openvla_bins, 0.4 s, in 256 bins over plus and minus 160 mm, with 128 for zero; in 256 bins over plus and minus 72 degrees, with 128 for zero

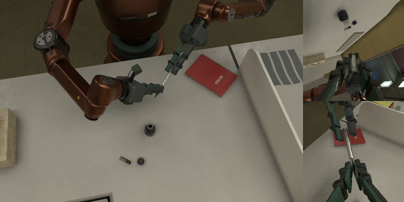R 22 -47 1044, 64 -5 77, 71 41 -57, 8. L 82 -126 1062, -52 85 -4, 51 28 -81, 27. Camera 1138, 2 -47 -88

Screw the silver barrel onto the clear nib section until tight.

128 128 128 128 128 128 11 128 128 128 129 128 128 18
